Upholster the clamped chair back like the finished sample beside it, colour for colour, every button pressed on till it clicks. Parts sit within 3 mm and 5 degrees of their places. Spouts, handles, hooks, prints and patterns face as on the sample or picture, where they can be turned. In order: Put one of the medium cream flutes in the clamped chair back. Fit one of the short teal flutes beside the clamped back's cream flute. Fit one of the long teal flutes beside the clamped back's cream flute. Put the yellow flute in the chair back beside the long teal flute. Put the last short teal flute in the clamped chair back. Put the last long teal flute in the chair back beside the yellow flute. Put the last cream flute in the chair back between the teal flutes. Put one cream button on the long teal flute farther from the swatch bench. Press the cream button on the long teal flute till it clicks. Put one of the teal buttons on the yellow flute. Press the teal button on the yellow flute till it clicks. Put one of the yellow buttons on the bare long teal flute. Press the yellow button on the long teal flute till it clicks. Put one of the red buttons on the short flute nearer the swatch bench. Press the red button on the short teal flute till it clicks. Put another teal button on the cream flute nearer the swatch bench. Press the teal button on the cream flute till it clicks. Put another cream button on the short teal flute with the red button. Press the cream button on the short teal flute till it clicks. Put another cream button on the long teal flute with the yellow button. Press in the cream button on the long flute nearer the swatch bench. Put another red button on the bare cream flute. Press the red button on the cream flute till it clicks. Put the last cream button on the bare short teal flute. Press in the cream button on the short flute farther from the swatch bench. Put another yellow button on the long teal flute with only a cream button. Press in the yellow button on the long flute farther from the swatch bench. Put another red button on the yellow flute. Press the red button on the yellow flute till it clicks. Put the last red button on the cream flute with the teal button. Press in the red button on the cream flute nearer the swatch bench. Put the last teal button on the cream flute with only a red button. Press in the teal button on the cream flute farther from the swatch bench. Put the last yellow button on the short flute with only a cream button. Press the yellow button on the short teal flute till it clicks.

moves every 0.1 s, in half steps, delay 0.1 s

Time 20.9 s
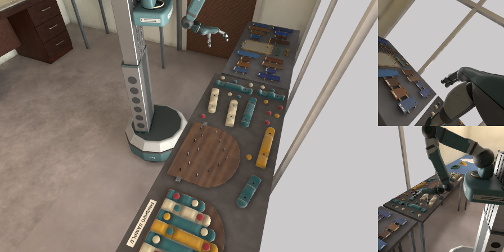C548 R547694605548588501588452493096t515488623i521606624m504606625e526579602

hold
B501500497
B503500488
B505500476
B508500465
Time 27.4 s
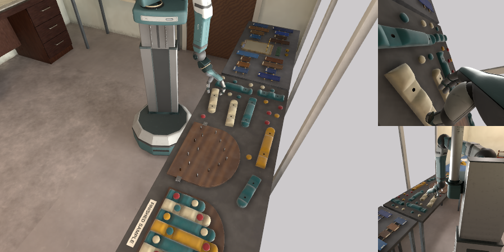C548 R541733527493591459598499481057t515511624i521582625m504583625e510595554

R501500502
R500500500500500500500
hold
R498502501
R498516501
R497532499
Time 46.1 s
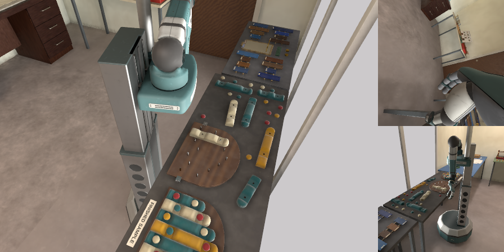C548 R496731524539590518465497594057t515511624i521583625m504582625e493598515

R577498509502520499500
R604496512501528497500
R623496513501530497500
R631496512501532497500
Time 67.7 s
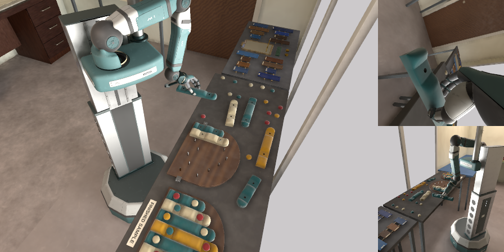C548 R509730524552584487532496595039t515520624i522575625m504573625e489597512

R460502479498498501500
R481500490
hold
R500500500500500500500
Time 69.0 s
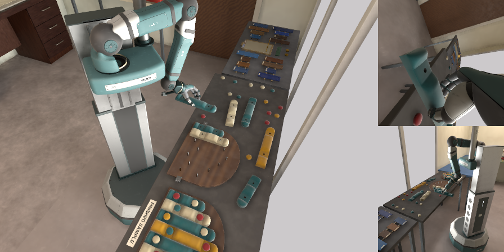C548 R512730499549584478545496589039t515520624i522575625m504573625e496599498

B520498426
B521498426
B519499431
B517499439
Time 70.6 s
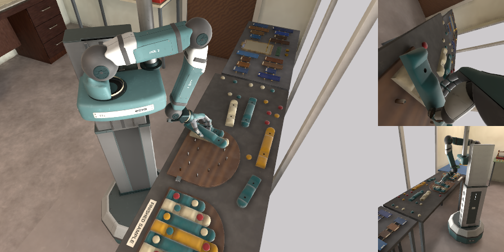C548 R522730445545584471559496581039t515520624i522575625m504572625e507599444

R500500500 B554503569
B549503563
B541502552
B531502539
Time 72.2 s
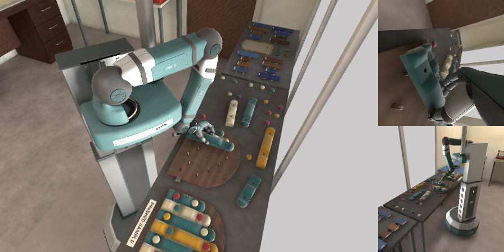C548 R527733437552583480538498592039t515520624i522575625m504572625e515603434

R499514498
R500514500
R500514500
R500512500
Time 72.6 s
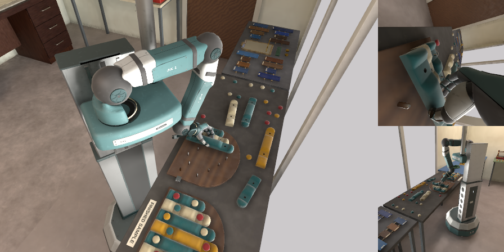C548 R528737437552583480538499592039t515520624i522575625m504572625e515607433

hold
Ri499487498
R500502500500500500500
hold
Rt502514497i499491498m501497499
Rt501505500i500497500m500499500
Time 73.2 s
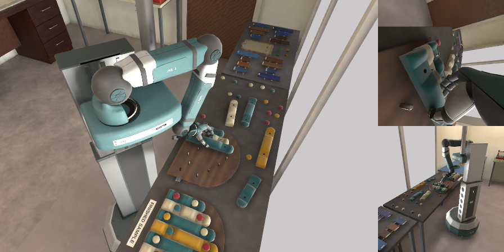C548 R527738437552583480538498592039t515519624i521574625m504572625e515608434

R502500499t500499500i500501500m500501500
R502488499t500497500i501504500m500503500
R503472498500502500500t500496500i500506500m500506500
R514460497506510503500t500492500i500509500m500509500
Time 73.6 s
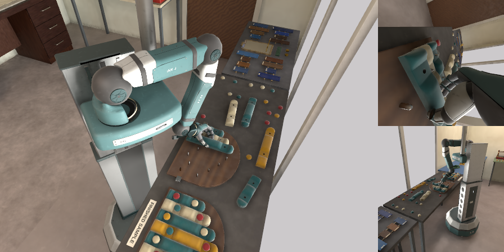C548 R527737437552583480538498592042t515517625i521576625m504573625e515607434

R528458496513518506500t500494500i500505500m500508500
R549468493520530511500t500497500
R566480490529540514500
R573488490534546515500
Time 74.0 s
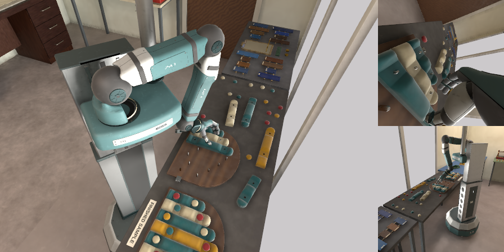C548 R533729436545587481551492586057t515511625i521583625m504582625e516598430

R575492494536546514500
R576494496536544514500
R578494495537544513500
R579496496536542511500
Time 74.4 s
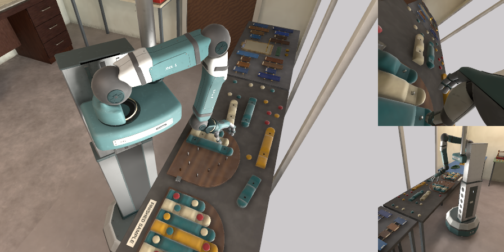C548 R549727435530595493577480560057t515511625i521583625m504583625e519594422

R581500497538542510500
R581502497539542512500
R581502497541542511500
R584504498540540509500
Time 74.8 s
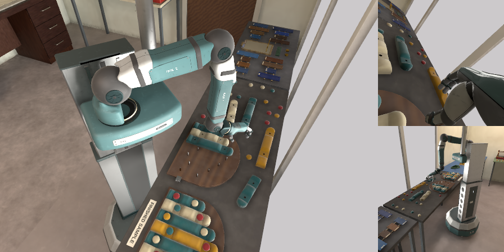C548 R566727436522597512594476525057t515511625i521583625m504583625e522596416

R586506497540540509500
R586510497542540508500
R587512494542540508500
R582514494539536508500
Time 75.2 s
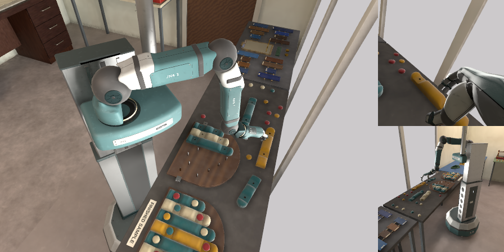C548 R585729437522591535598481489057t515511625i521583625m504583625e524602412

R572514493535532505500
R552512493525524504500
R532508495517514502500
R514504497507508500500
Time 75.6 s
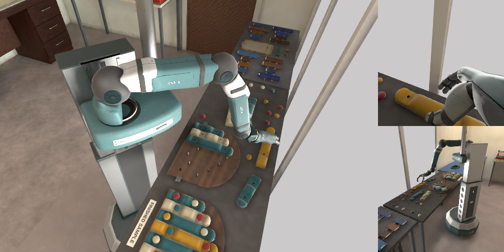C548 R600731437527581552592493463057t515511625i521583625m504583625e526611409

R505500497
R501500497500500500500
hold
R499502498
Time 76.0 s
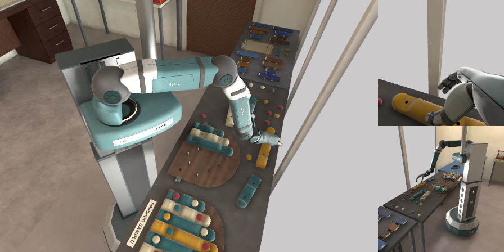C548 R603732436529579554591495459057t515511625i521583625m504583625e526613409

R500516500
R500532500
R500544500
R500546500
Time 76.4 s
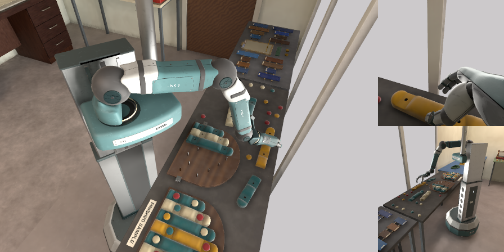C548 R603735436529579554591495459057t515511625i521583625m504583625e526617409

R500542500
R499532498t500507500i500494500m500494500
R499518498t500513500i500488500m500488500
Rt500512500i500488500m500488500
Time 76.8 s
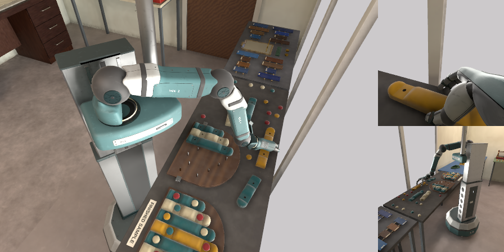C548 R603744436529579554591495460055t515512625i521581625m504582625e525626409

R500502500t501500500i500499500m500499500
Rt501506498i500500499m500501499
R499502498t501514497i500495499m500499499
R499500498t501518496i500491498m500496499
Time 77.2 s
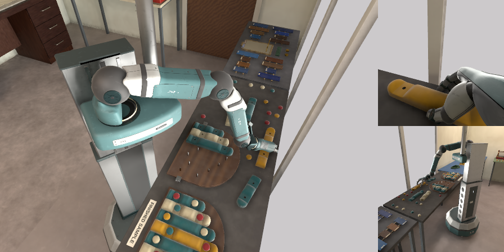C548 R603745436529579554591494460043t515518625i521574625m504576625e525627409

Rt500515497m500494499
Rt500516497i499488498m500491498
hold
Rt500517497
R500498500
R500484500t500515497i500491498m501494498
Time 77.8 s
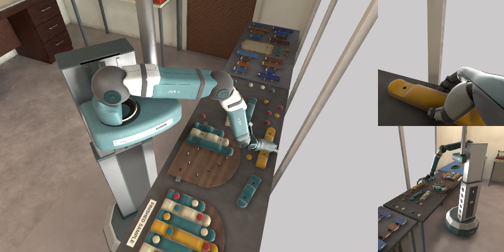C548 R603745436529579554591495459039t515520624i521573625m504575625e525627409

R499464498t500512498i500493499m501495499
R494436490
R483422475500504500500t501513498m500494499
R463442443500508500500t501515497i500491498
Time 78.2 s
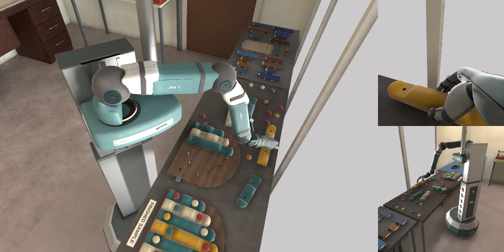C548 R602735435529579553591494459040t515520624i521573625m504576625e526619408

R442474411500514500500t501517496i500490498m500493498
R430494397500516500500t501518496m500492498
R426500395500518500500t501519496i499489498m500491498
R426500395500520500500
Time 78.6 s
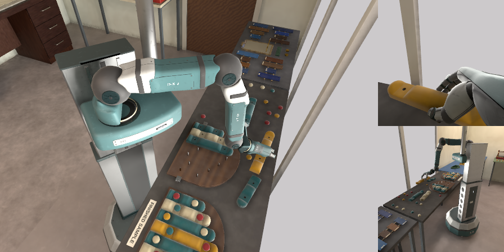C548 R589730416535579550586494450039t515520624i522572625m504575625e527606401

R425502393500522500500
R425502393500522500500
R423500394500524500500
R421500395500524500500
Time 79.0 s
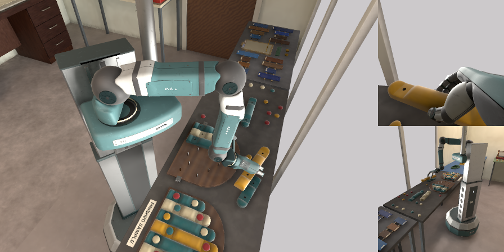C548 R573730393542579544577494436039t514520624i521572625m504575625e528604388

R421500395500526500500
R421502395501528502500
R420502396500530500500
R416500398500530500500
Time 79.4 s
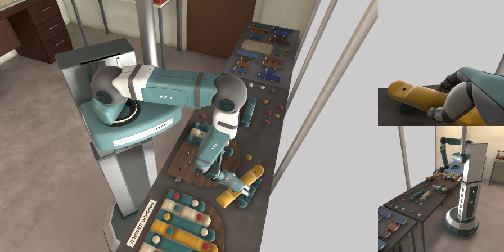C548 R556730371550579535563495422039t514520624i521572625m504575625e526605371

R415500399498532501500
R414502402500534500500
R412502403500534500500
R410502404498536501500
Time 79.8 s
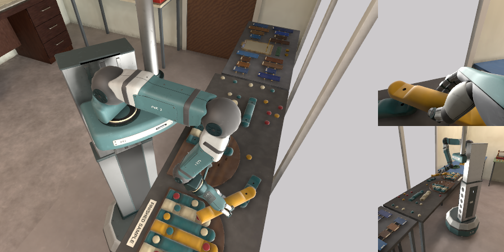C548 R538730350557579522542495410039t514520624i521572625m504575625e520608352

R408502408500536500500
R404500412500538500500
R400500414500538500500
R396502419500540500500
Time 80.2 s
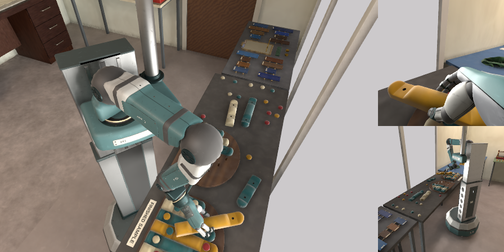C548 R519730330561579506516495401039t514520624i521572625m504575625e507610333

R392502424500540500500
R389502430498540501500
R384500435498540501500
R381500441500542500500
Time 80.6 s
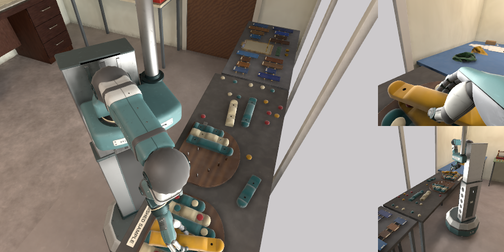C548 R496730314560579488487494401039t514520624i521572625m504575625e488613317

R379500450500542500500
R375502459500542500500
R373502467501542502500
R371502477501542502500
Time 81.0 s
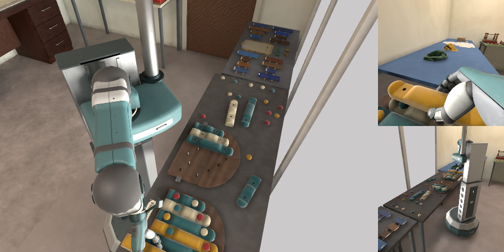C548 R470730304553579470457495410039t514520624i521572625m504575625e464614306

R369500485498542501500
R368500495498542501500
R370502506500542500500
R370502515500542500500
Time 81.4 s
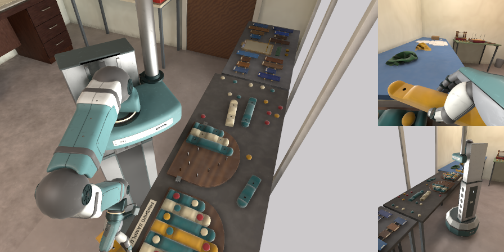C548 R443730301542579455432495427039t514520624i521572625m504575625e438614304

R370500519500544500500
R372500530500542500500
R374502542501542502500
R380502552501542502500
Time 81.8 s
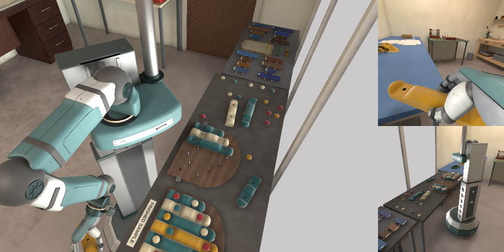C548 R416730306526579445412495452039t514520624i521572625m504575625e411614310

R382500560500544500500
R389500568498544501500
R393500575499542503500
R401502584501542502500
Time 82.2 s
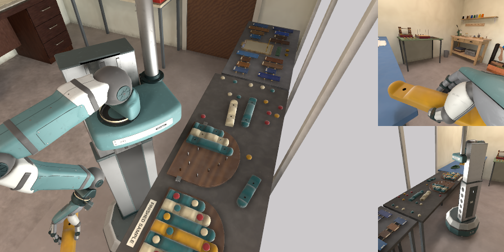C548 R391730319507579439402495482039t514520624i521572625m504575625e388615323

R409502594500544500500
R419500592500540500500
R429500585501536502500
R447502565501526502500
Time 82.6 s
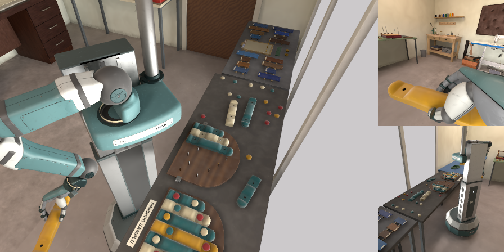C548 R372730337488579440401495512039t514520624i521572625m504575625e371615343

R465502543500518500500
R482500522
hold
hold
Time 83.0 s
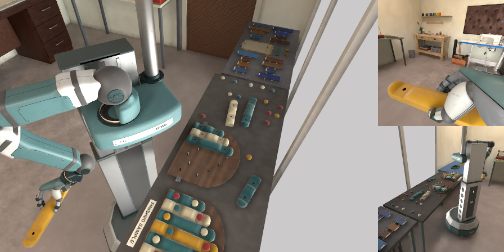C548 R366730345482579441403495523039t514520624i521572625m504575625e365615354

hold
B499500502
R498500501500500500500 B496500506
B492500514
B487500525
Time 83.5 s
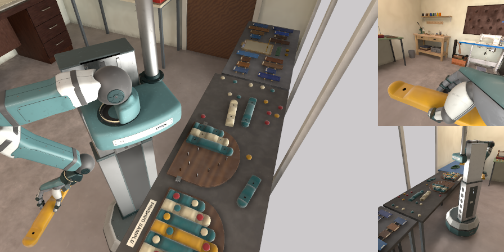C548 R366730345482579442403494523039t514520624i521572625m504575625e365615355

R500498500 B483499535
B479499543
B475498550
B471498558
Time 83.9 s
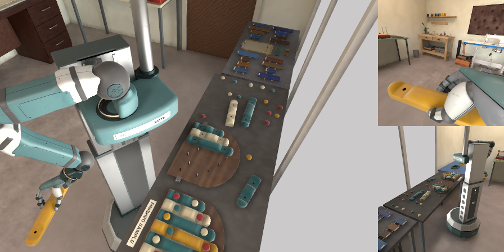C548 R366730346486579440401494516039t514520624i521572625m504575625e365614356

R501500502 B467497565
B464497570
R502500499 B461496574
B458496577
